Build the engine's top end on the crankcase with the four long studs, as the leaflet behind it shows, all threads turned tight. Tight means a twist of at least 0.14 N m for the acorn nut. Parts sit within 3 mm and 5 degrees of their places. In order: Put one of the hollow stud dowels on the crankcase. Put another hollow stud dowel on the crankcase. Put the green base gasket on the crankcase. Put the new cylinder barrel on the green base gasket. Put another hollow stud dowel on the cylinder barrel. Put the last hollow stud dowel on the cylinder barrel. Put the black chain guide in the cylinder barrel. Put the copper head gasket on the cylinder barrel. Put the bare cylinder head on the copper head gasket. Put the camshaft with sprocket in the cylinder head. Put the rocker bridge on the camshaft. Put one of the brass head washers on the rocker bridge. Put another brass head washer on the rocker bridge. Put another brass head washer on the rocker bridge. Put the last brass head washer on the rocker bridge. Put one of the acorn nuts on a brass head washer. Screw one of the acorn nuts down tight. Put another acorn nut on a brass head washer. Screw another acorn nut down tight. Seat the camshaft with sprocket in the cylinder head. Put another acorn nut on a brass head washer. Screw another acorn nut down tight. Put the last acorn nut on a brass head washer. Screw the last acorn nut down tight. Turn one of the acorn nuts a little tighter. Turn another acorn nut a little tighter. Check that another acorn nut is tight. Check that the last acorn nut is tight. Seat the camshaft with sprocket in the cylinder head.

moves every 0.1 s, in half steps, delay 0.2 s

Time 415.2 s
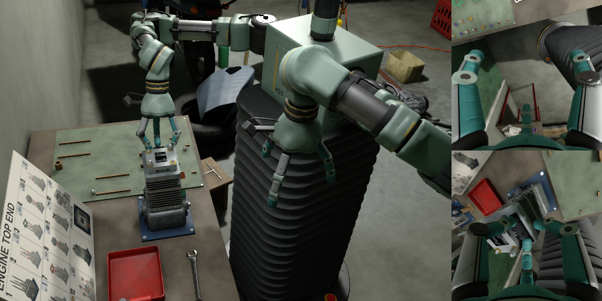C540 R458689484499595468572523566037t500471646i519511644m476514646e442642571 L536647410500600500449500586142t500582647i571459647m429459647e595611380

R506502503498498510500
R506502503499500508500
R504502503
hold
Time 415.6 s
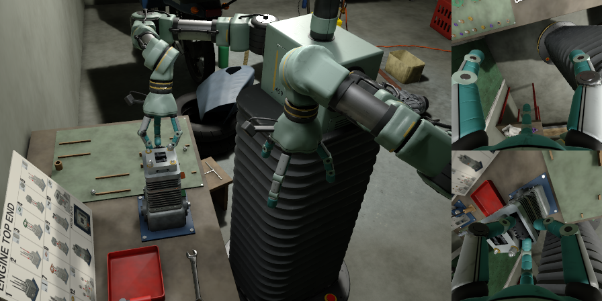C540 R459689485494594466570528566037t500470646i519511644m476514646e442642571 L536647410500600500449500586142t500582647i571459647m429459647e595611380

hold
R502498502500500500500
hold
hold
hold
